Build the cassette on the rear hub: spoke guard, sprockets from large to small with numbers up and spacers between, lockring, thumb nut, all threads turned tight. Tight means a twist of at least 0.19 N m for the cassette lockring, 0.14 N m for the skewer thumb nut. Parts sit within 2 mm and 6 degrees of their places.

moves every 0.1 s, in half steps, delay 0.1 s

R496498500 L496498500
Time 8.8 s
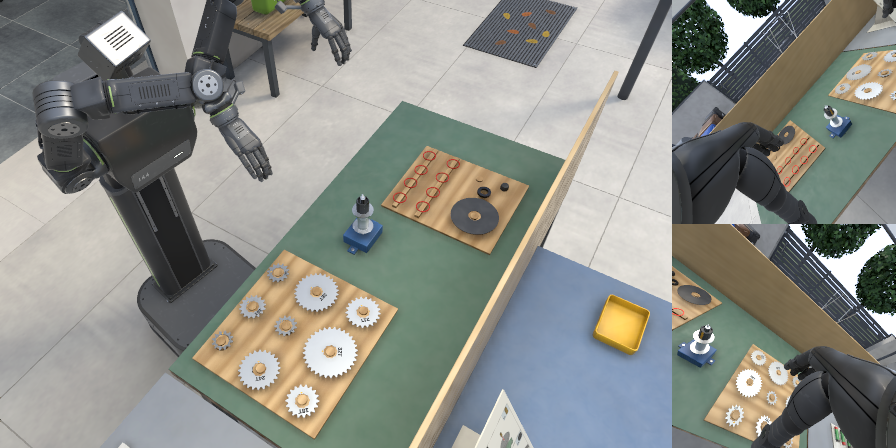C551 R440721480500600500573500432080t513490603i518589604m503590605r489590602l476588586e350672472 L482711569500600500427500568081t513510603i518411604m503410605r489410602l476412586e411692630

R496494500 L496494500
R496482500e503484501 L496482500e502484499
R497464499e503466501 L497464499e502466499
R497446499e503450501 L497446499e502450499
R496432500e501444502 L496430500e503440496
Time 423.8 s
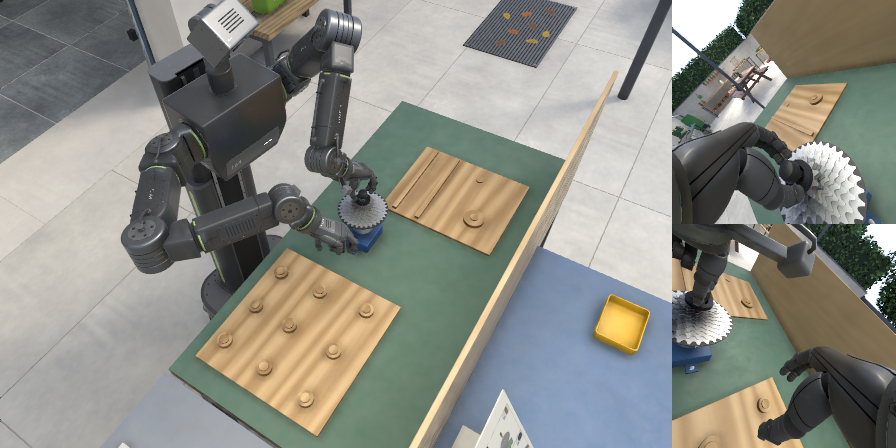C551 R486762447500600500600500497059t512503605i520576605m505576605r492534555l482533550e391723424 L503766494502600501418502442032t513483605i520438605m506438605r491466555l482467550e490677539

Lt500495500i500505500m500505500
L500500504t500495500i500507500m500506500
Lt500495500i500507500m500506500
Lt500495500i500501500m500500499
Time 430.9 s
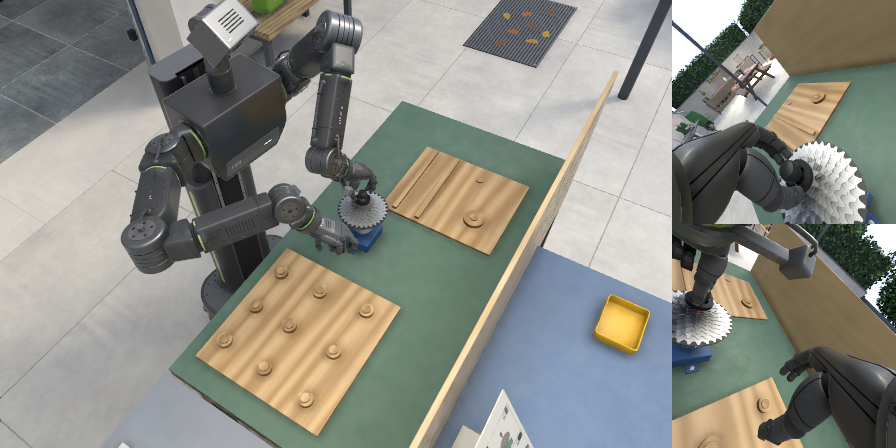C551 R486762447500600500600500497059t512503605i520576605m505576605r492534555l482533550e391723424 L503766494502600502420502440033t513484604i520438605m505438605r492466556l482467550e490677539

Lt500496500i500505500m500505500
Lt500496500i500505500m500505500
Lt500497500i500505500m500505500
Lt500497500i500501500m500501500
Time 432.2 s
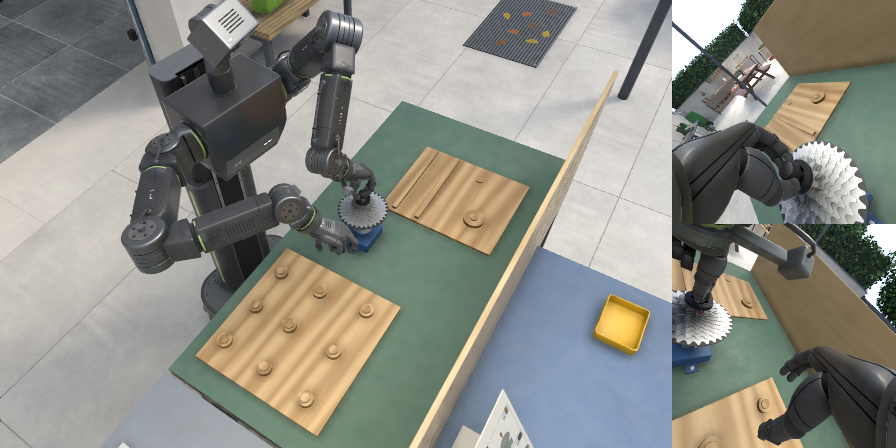C551 R486762447500600500600500497059t512503605i520576605m505576605r492534555l482533550e391723424 L503767494502600501416503446018t513476604i520445605m506445605r492466553l483467548e490677540

L499498503500624500500r500500498l500500498e548488577
L499498503501638502500t501490497r500500498l500500498e582508599
L498498501500644500500e604530614
L496498502498646501500r500500498l500500498e628568633
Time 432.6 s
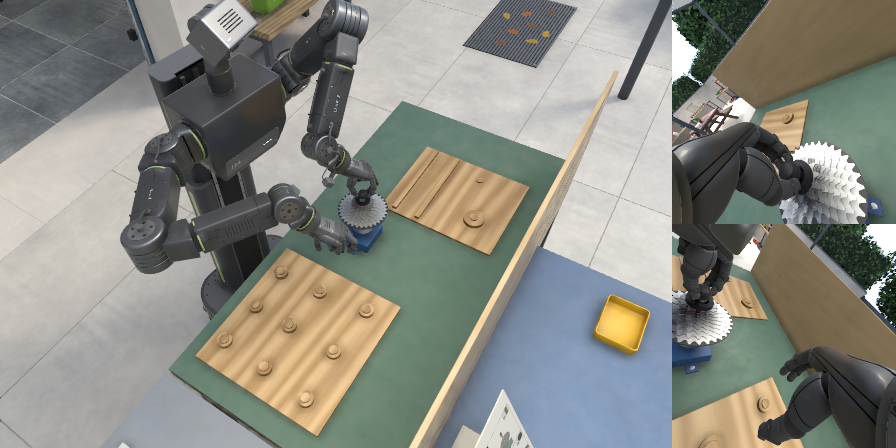C551 R485761447500600500600500497059t512503605i520576605m505576605r492534555l482533550e391723424 L503767494502600501400502504018t513476604i520445605m505446605r492466551l482467546e500676553

L496498502498646501500e636602648
L496498502497644499500e624624651
L498498501497644499500r500499498l500499499e594622642
L498498501497642499500e562608621
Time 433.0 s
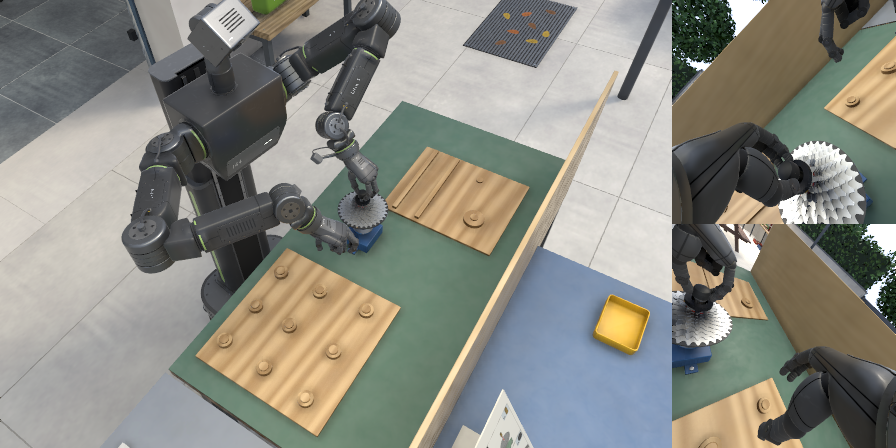C551 R486762447500600500600500497059t512503605i520576605m505576605r492534555l482533550e391723424 L503767494500600500441500581018t512475604i520445605m504446605r492466549l482467544e520692576

L498498501497640499500
L498498501497636499500e529576559
L498498501496634500500m501505498r499499499l500499499
L499498498496632500500
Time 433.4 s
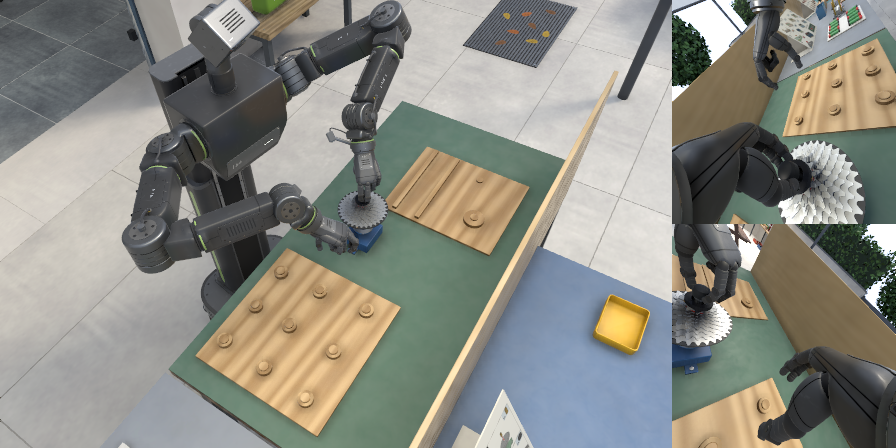C551 R486762447500600500600500497059t512503605i520576605m505576605r492534555l482533550e391723424 L503767495501600501503499600018t512475604i520445605m504445605r492465548l482466543e525705588

L497498499496636502500
L497498499497640504500
L496496500498646505500e517554414
L496496500498646505500
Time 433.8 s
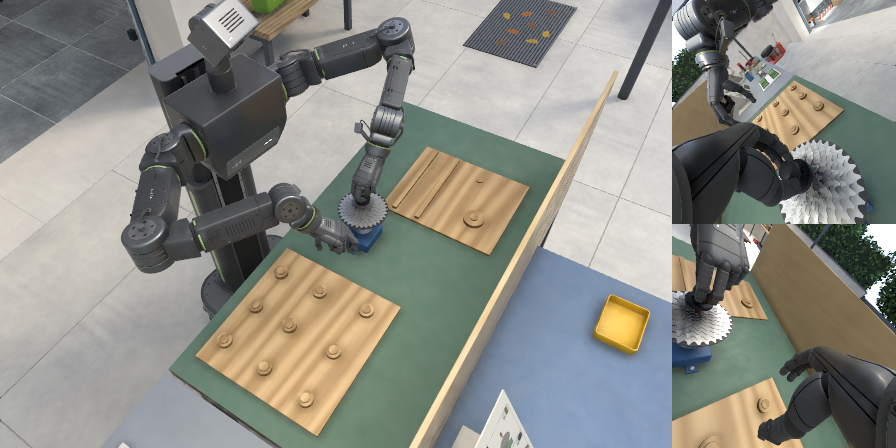C551 R486761447500600500600500497059t512503605i520576605m505576605r492534555l482533550e391723424 L504767494501600500569499573018t513476604i520445605m505446605r491464547l482465542e529717581

L494496501498614505500
hold
L494496501501532502500
hold
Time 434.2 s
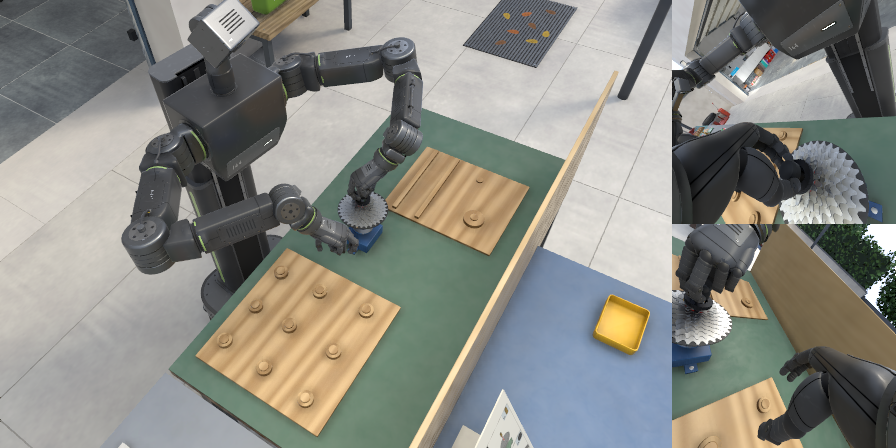C551 R486762447500600500600500497059t512503605i520576605m505576605r492534555l482533550e391723424 L504767494498600499597502524018t513476604i520445605m505446605r491464547l482465542e530720571

hold
hold
Lt500490498i500504499m500503499
Lt500496500i500502500m500501500
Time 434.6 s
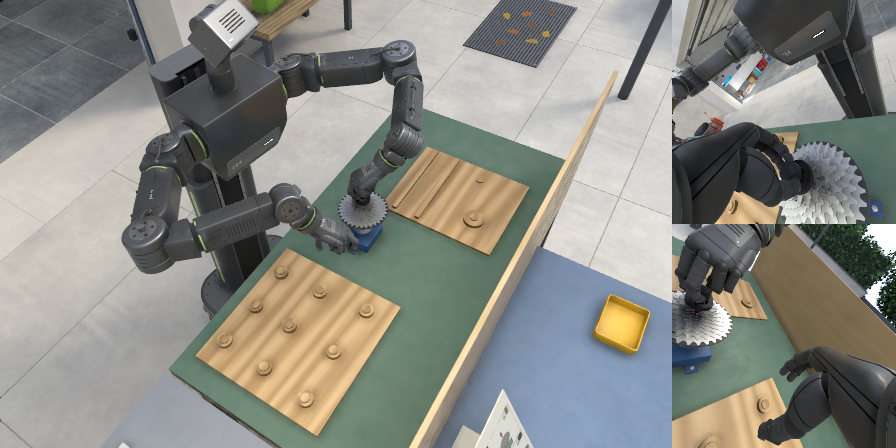C551 R486762447500600500600500497059t512503605i520576605m505576605r492534555l482533550e391723424 L504767494498600499598502521018t513476604i520445605m505446605r491464547l482465542e530720570

Lt500500499i500499500m500499500
Lt500501500m500499500
L496498502t500501500i500498500m500498500
Lt500501500i500497500m500497500
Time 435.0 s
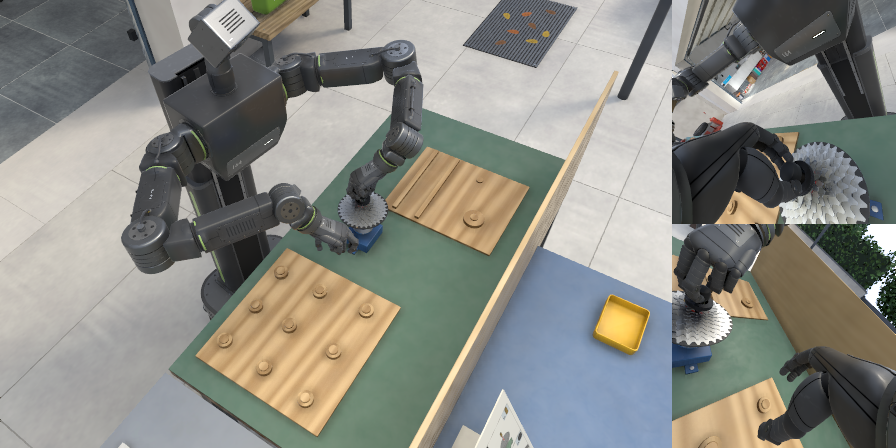C551 R486761447500600500600500497059t512503605i520576605m505576605r492534555l482533550e391723424 L503766494498600500598502521022t513479604i520444605m505445605r491464547l482465542e530720570

Lt500503500i500495500m500495500
Lt500505500i500495500m500494500r500502502l500501501
Lm500495500r500502505l500502504
Lt500502500r500501504l500501503
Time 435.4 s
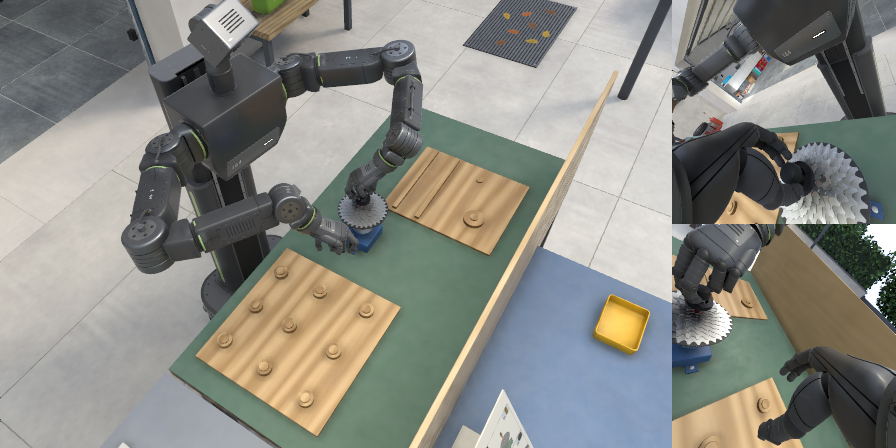C551 R486762447500600500600500497059t512503605i520576605m505576605r492534555l482533550e391723424 L503766494498600500598502521033t513484604i520438605m505438605r491466550l481467545e530720570

L499500503500496500500i500499500r500500503l501501505
L499500503499464498500
L499500503499420498500r500500502l501500503e500482564
L499498503499384498500
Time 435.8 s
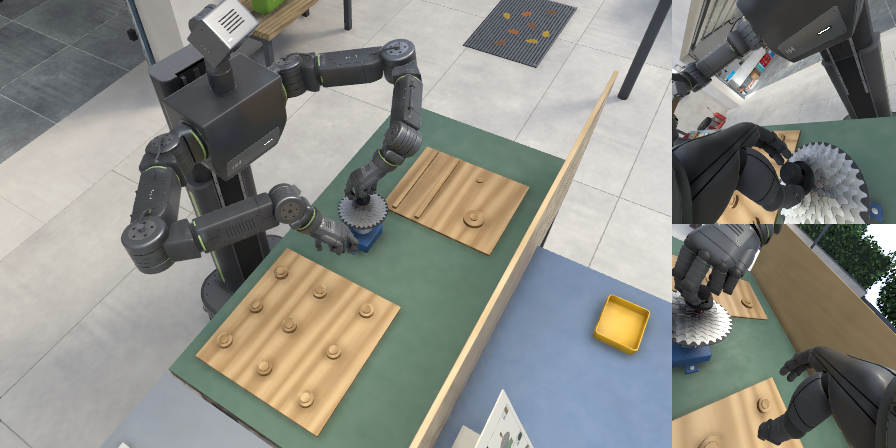C551 R486762447500600500600500497059t512503605i520576605m505576605r492534555l482533550e391723424 L504767494500600500590500544034t513484604i520438605m505437605r491466553l482467549e530719574

L497496504498364501500r500500502l500500501e487454591
L496496505496362502500l500500501
L495496503495364503500r500500502
L494496501494370501500
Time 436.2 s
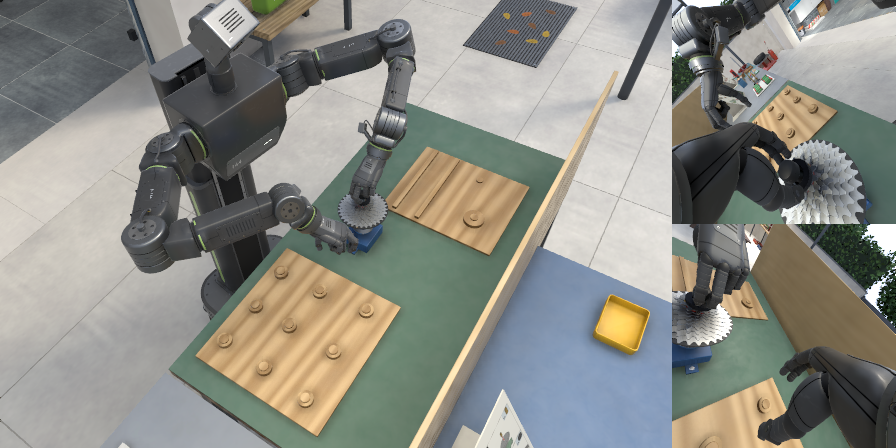C551 R486761447500600500600500497059t512503605i520576605m505576605r492534555l482533550e391723424 L504767495501600501544499590034t513484604i520438605m505437605r491466555l482467550e528711586

L494496501496372500500e479442502
L493496499496372500500
L496494497495366498500
L498494496492358498500e481450413
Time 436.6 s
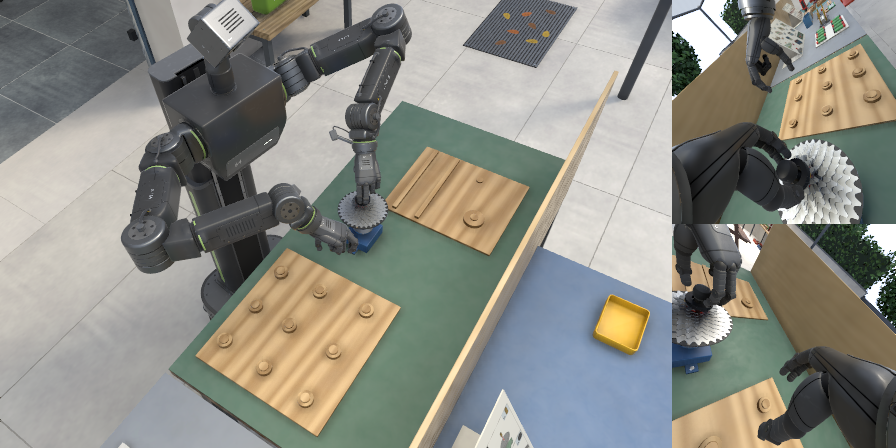C551 R486761447500600500600500497059t512503605i520576605m505576605r492534555l482533550e391723424 L503767495500600501467499594034t513484604i520438605m505437605r491466555l482467550e525703585

L500494496494354497500e467436384
L498494496495352496500e434404360
L498494496497352495500e396382347
L500494500499352494500e361378345
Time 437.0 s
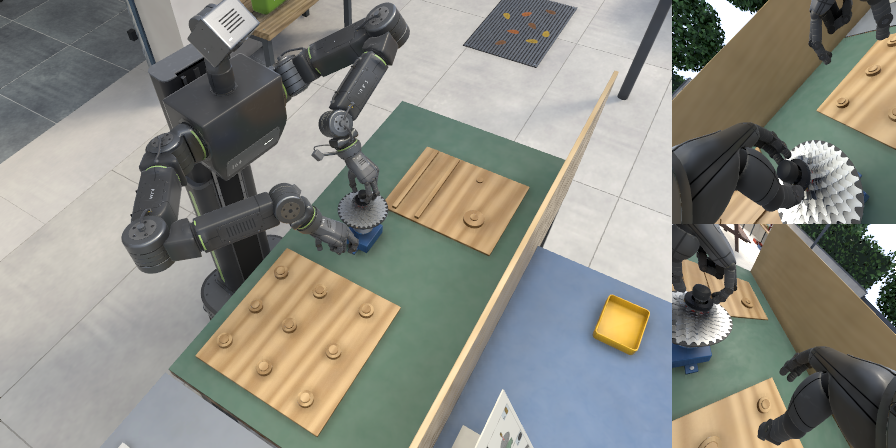C551 R486762447500600500600500497059t512503605i520576605m505576605r492534555l482533550e391723424 L503767494499600500414499551034t513484604i520438605m505437605r491466555l482467550e517690566

L501494502501350493500e366410359
L502494504501350493500e373442373
L501494502500350496500e387470386
L498496501500364496500e406488405
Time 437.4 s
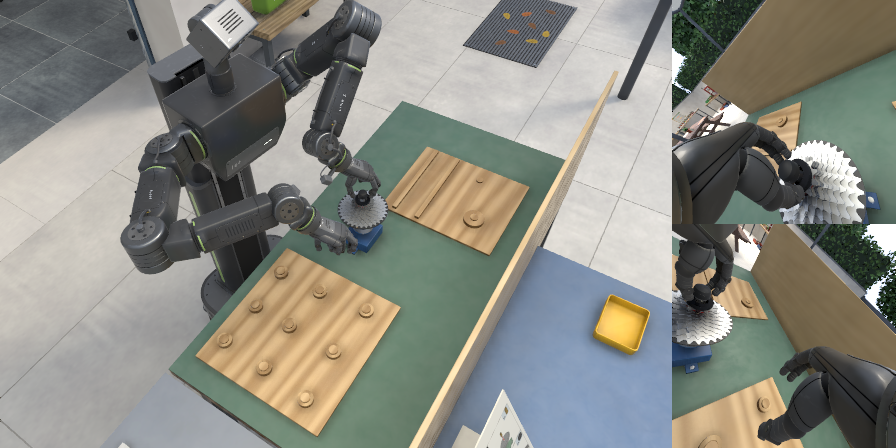C551 R486761447500600500600500497059t512503605i520576605m505576605r492534555l482533550e391723424 L503767494501600501404501473034t513484604i520438605m505437605r491466555l482467550e497677546

L497496499501404497500
hold
hold
hold
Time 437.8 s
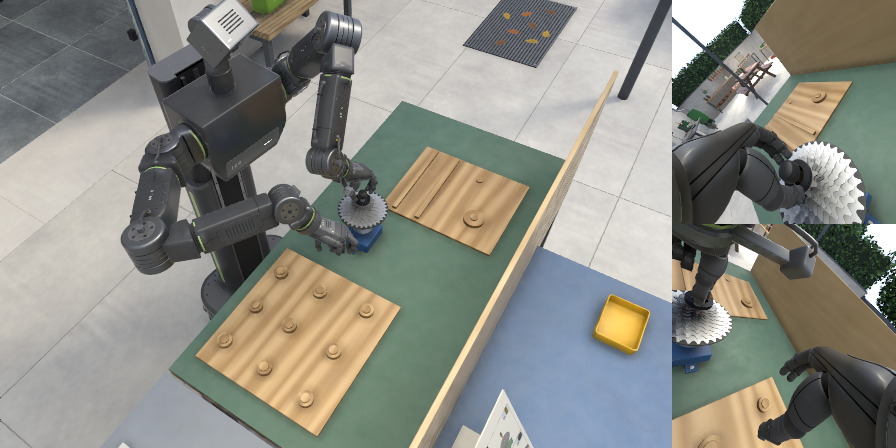C551 R486762447500600500600500497059t512503605i520576605m505576605r492534555l482533550e391723424 L503767494502600502422502437034t513484604i520438605m505437605r491466555l482467550e490677538

hold
hold
Lt500496500i500503500m500504500
Lt500495500i500504500m500505500
Lt500495500i500504500m500505500
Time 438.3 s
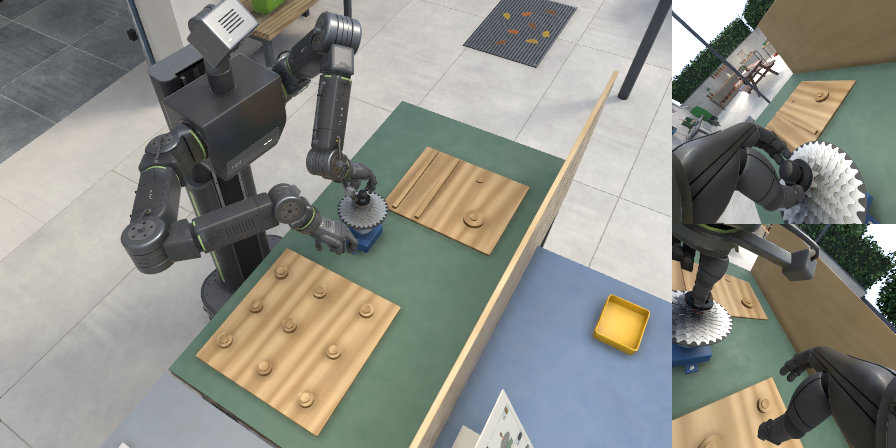C551 R486762447500600500600500497059t512503605i520576605m505576605r492534555l482533550e391723424 L503767494502600502423502436030t513482604i520439605m505440605r491466555l482467550e490677538

Lt500496500i500504500m500505500
Lt499496500i500504500m500505500
Lt499496500i500504500m500500499
Lt500496500i500499500m500499499
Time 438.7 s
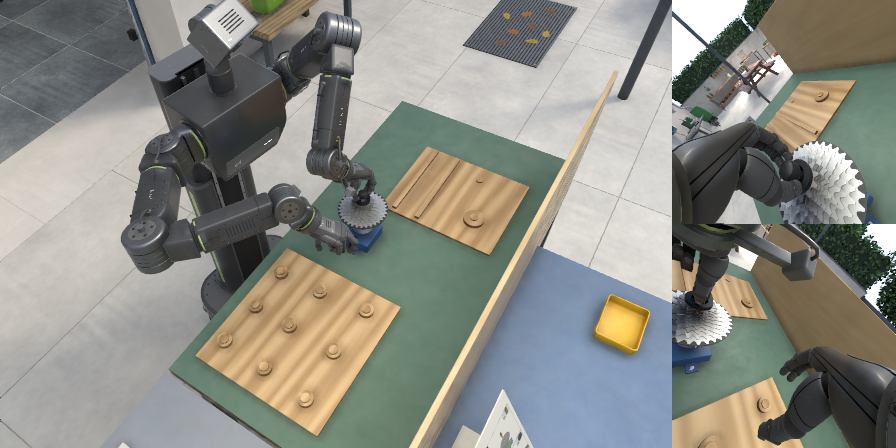C551 R486762447500600500600500497059t512503605i520576605m505576605r492534555l482533550e391723424 L503767494502600502423502436021t513477605i520444605m506444606r491466555l482467550e490677538

Lt500499500i500501500m500503500
Lt501495498i499503499m500506499r500500499l500500499
Lt501491497i499507499m499508498r500500497l500500498
L499500503500514500500t501490497i499507498m499508497l501500498
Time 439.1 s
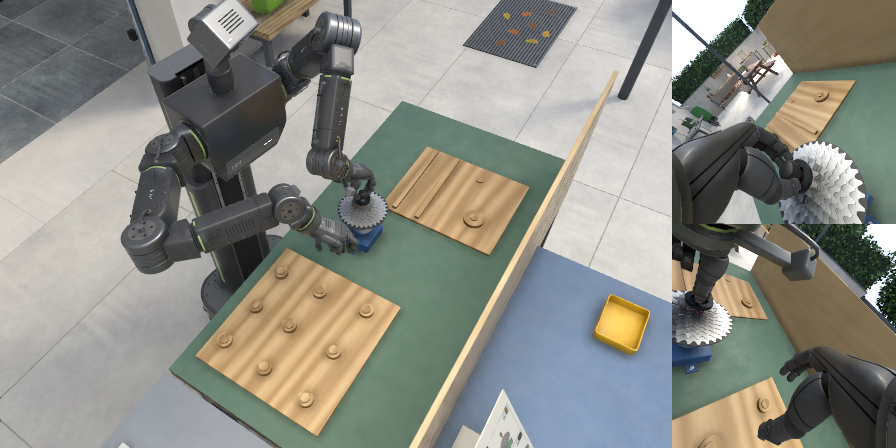C551 R486762447500600500600500497059t512503605i520576605m505576605r492534555l482533550e391723424 L503767494502600502423502437019t513475604i520444605m505444606r491466554l482467549e490677538

L499498503500552500500t501490497r500500498l501500498e499482523
L499498503500594500500r500500498l501500498
L497498504500626500500r500500498e544484574
L497498504500640500500t500489497i499504499r500500498l500500498e584506598
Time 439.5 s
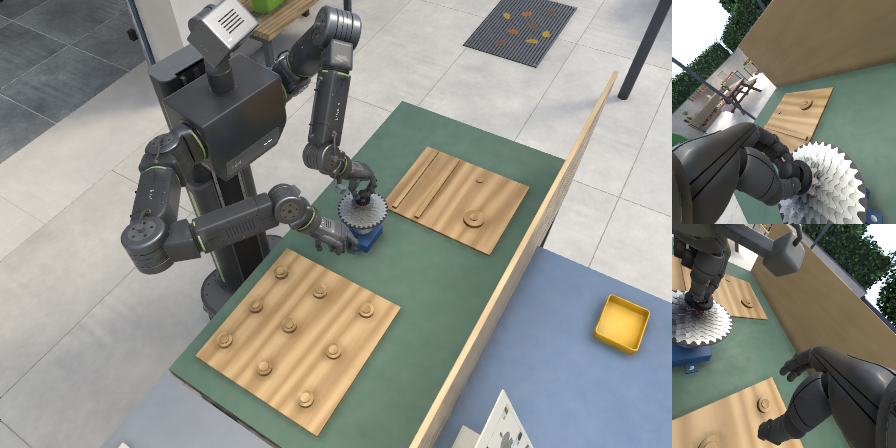C551 R485761447500600500600500497059t512503605i520576605m505576605r492534555l482533550e391723424 L503767494502600501404502471018t514475604i520446605m505445605r492466551l483467547e491675544

L497498504498646501500e608528617
L496498502498646501500t499489497r500500498l500500498e632564636
L496498502498648501500e640600647
L497498504497646499500e628622654
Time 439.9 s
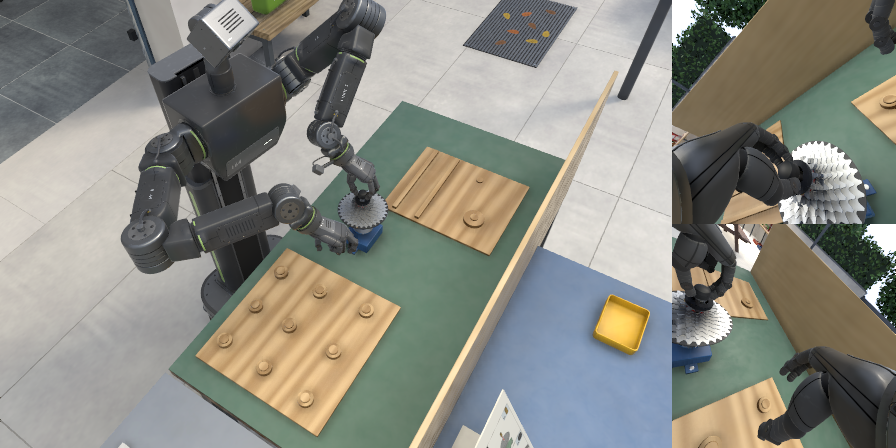C551 R486762447500600500600500497059t512503605i520576605m505576605r492534555l482533550e391723424 L503767494501600500413501549017t513475604i519445605m504445605r492466549l482467545e510682563

L499498503497646499500t500490497r500499498l500499499e602628648
L499498503497644499500
L499498503497640499500
L500498500496634500500e529572564
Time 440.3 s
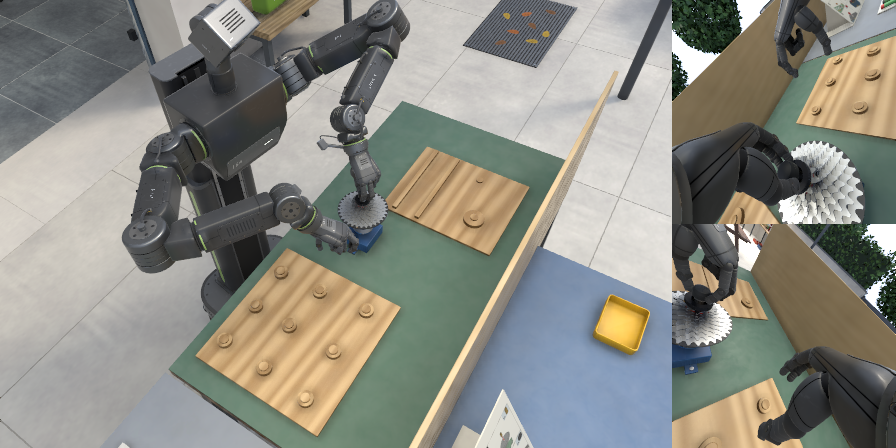C551 R486762447500600500600500497059t512503605i520576605m505576605r492534555l482533550e391723424 L503767495500600501473499596017t512475604i519445605m504445605r492466548l482466544e523699584

L500498500496630500500
L500498500496628500500
L500498500496632502500
L499496498496638502500
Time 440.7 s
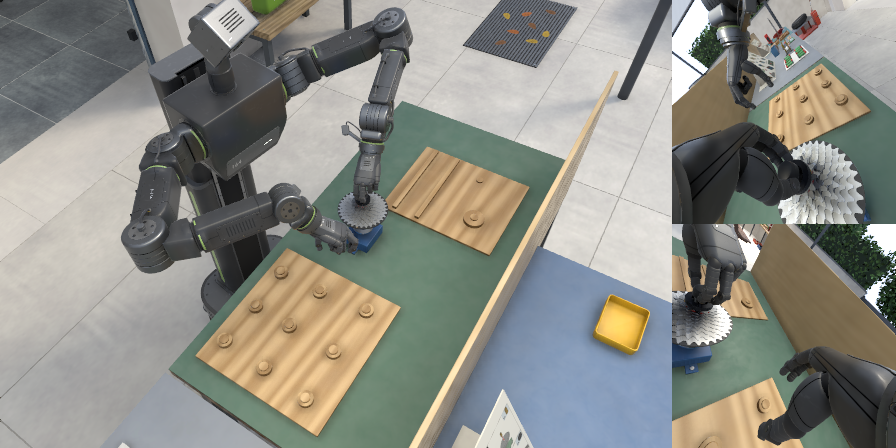C551 R486761447500600500600500497059t512503605i520576605m505576605r492534555l482533550e391722424 L504767495501600500542499591017t513475604i519446605m504445605r492466548l482466544e527710587

L497496499497644504500e520562419
L497496499497648504500
L495496498498622505500e504528405
L495496498497580504500t498490497m501506499r500499500l500499499
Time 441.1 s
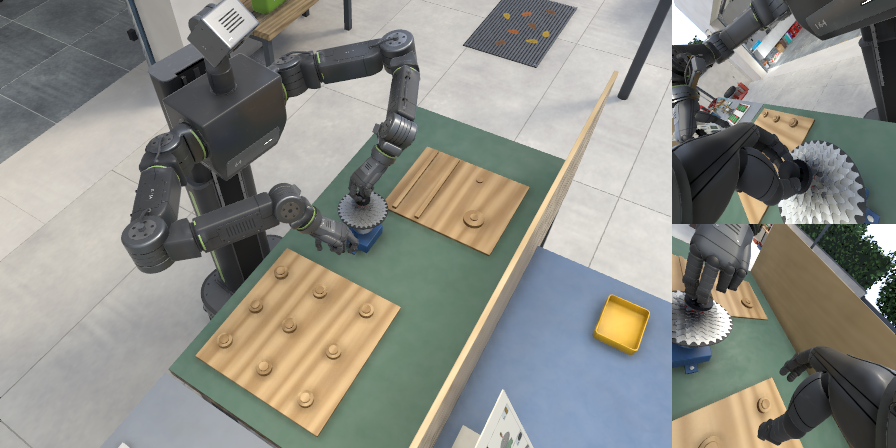C551 R486762447500600500600500497059t512503605i520576605m505576605r492534555l482533550e391723424 L504767494499600499593501538017t514475604i519445605m505446605r492466548l482466544e530719575

hold
hold
L496498500502506499500
hold
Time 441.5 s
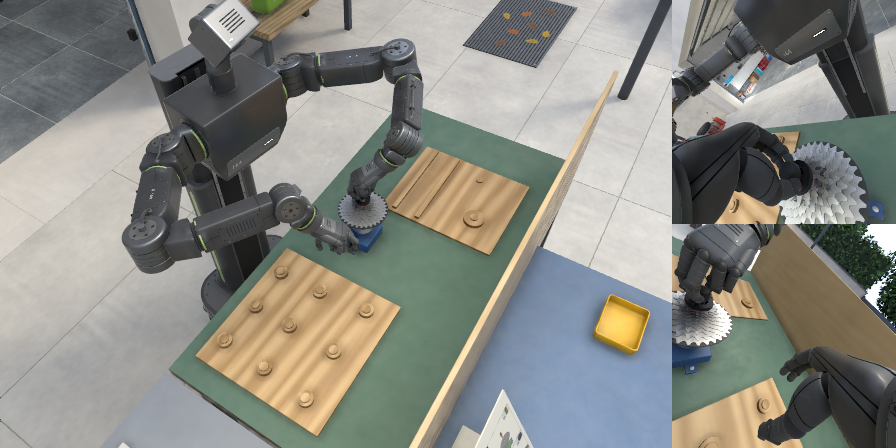C551 R486761447500600500600500497059t512503605i520576605m505576605r492534555l482533550e391723424 L504767494497600498598503522018t514476604i519446605m506446606r492465547l482465543e530720571

Lt497489497i500504499m500504498r499499499
Li500503499
Lt498495499i500502500m500502499r500499500
Lt501500500i499500500m500500501r501501501
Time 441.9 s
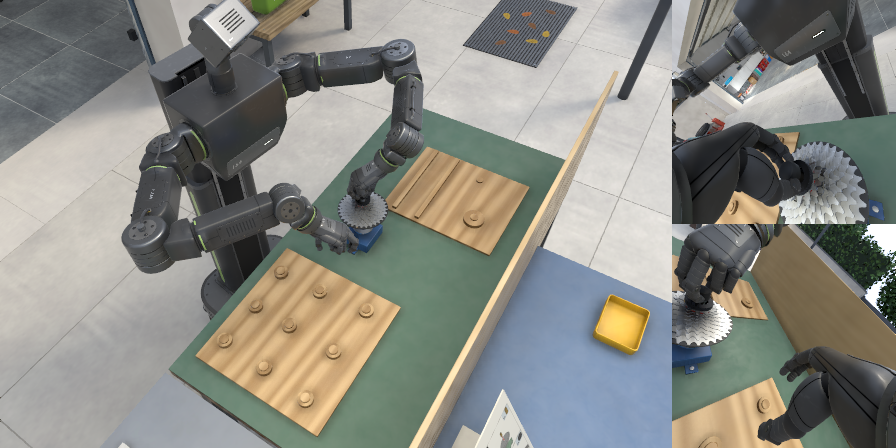C551 R486761447500600500600500497059t512503605i520576605m505576605r492534555l482533550e391723424 L504767494497600499598503521018t513476604i520446605m506446605r491464547l482465543e530720571

Lt501501500i499499500m500499500
L496498500t500501500i500498500m500498500
Lt500501500i500497500m500498500
Lt499503500i500496500m500496500
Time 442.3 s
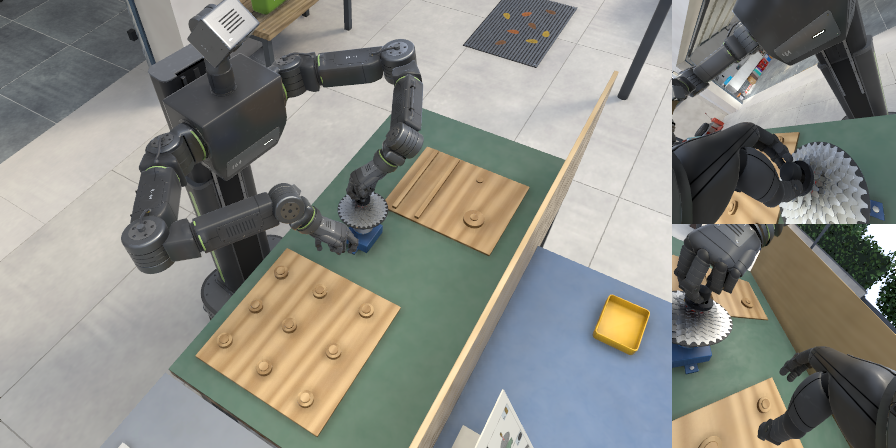C551 R486762447500600500600500497059t512503605i520576605m505576605r492534555l482533550e391723424 L503767494498600499598502521023t514479605i520444605m506444606r492465548l482465543e530719570

Lt499506500i500495500m500493500r499500502l500501501
Li500496500r500501503l500502505
Lt499503500i500497500r500501502l500501503
Lt499500500r500501505
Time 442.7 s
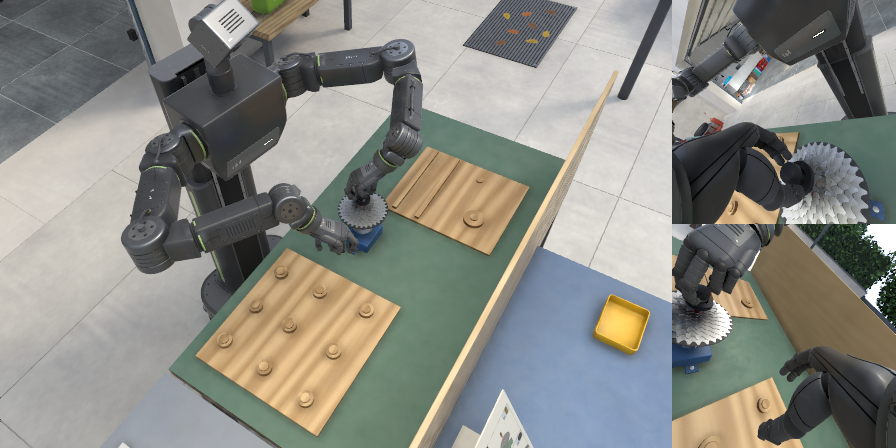C551 R486762447500600500600500497059t512503605i520576605m505576605r492534555l482533550e391723424 L503767494498600499598502521034t513485605i519439605m506437606r492466550l482467546e530719570

L499498503500472500500l501501502
L499498503499428498500l501501503
L499498503499386498500r500500502e496474586
L497498504500364500500
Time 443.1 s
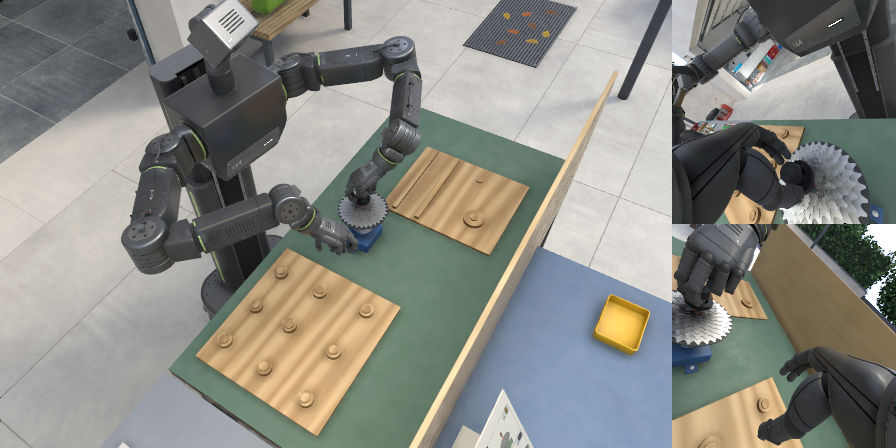C551 R486762447500600500600500497059t512503605i520576605m505576605r492534555l482533550e391723424 L504767494500600500587500549034t512484605i519438605m506437606r492466555l482468549e530718577

L497498504498360501500l500500501e480438577
L496496502496364502500
L494496501495370503500e470422532
L492496502494374501500e482452512
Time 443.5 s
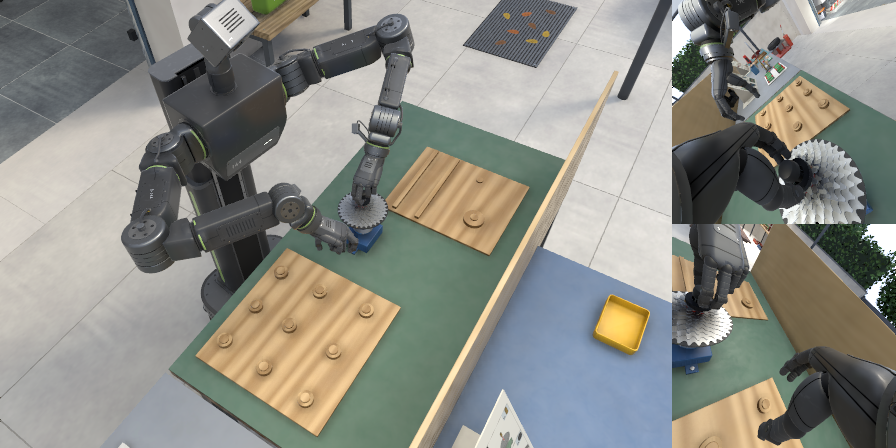C551 R486762447500600500600500497059t512503605i520576605m505576605r492534555l482533550e391723424 L504767495501600500522499598034t512484605i519438605m506437606r492467555l482468550e526707587

L494496501496376500500e493476488
L496496500495370498500
L498494496495360498500e492466421
L500494496494354497500e472436388
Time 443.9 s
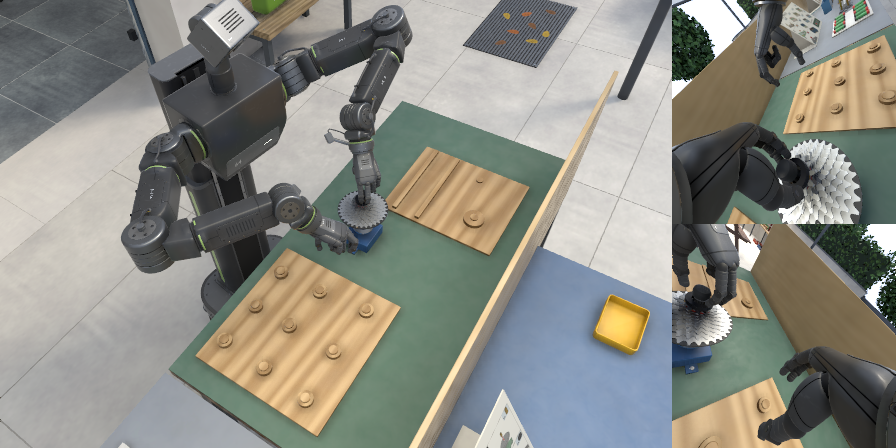C551 R486761447500600500600500497059t512503605i520576605m505576605r492534555l482533550e391723424 L503767495500600501462499593034t512484605i519438605m506437606r492467555l482468550e525703583

L499494494495350496500e436396359
L498494496497350495500e395370345
L500494500499348494500e359366342
L504494503500348491500e356396353
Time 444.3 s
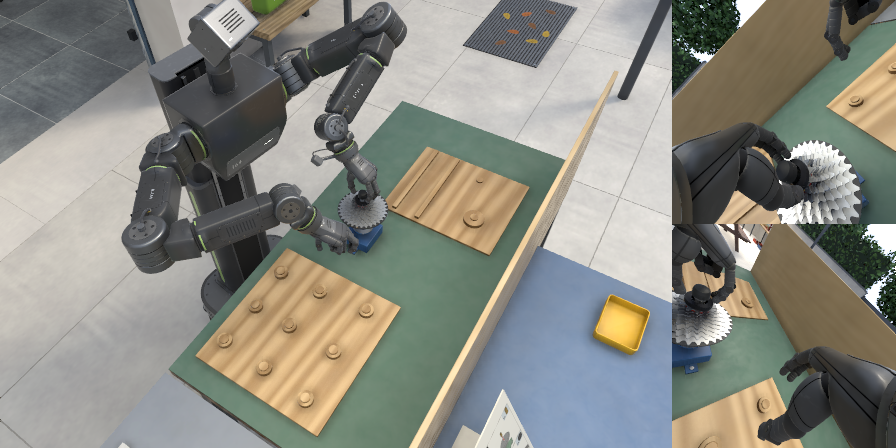C551 R486762447500600500600500497059t512503605i520576605m505576605r492534555l482533550e391723424 L503767494499600500407499537034t512484605i519438605m506437606r492467555l482468550e513686561

L504494503501346493500e366434368
L502494504502348495500e380464381
L499496503500352496500e407492398
L497496499500386496500
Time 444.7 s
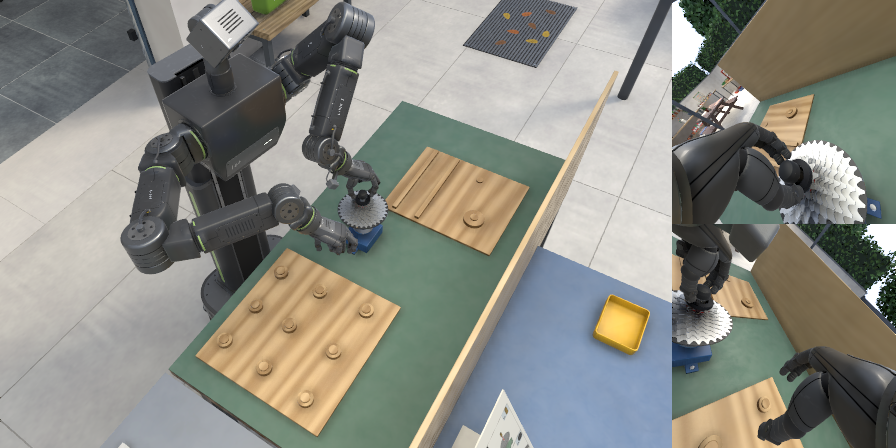C551 R486761447500600500600500497059t512503605i520576605m505576605r492534555l482533550e391723424 L504767494501600501410501457034t512484605i519438605m506437606r492467555l482468550e494677542

L496496500501430497500
hold
hold
hold
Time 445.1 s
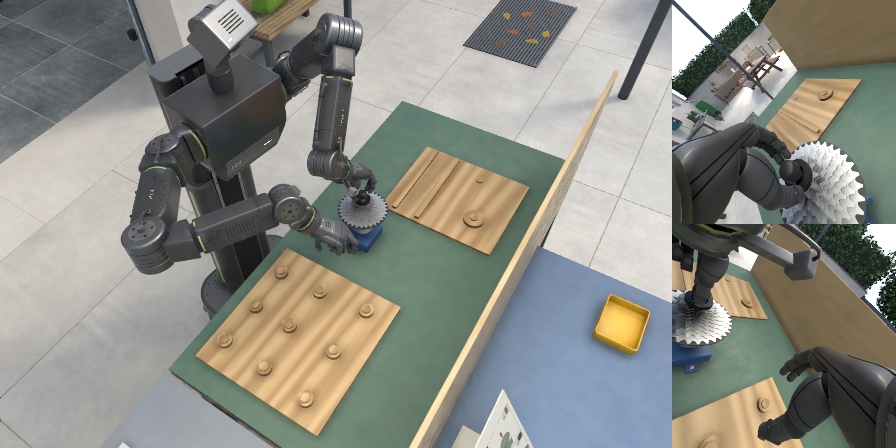C551 R486762447500600500600500497059t512503605i520576605m505576605r492534555l482533550e391723424 L503767494502600502427502432034t512484605i519438605m506437606r492467555l482468550e490678537

hold
Lt500498500i500501500m500503499
L501500502t500495500i500504500m500506499
Lt500495500
Lt500495500i501504500m500505500
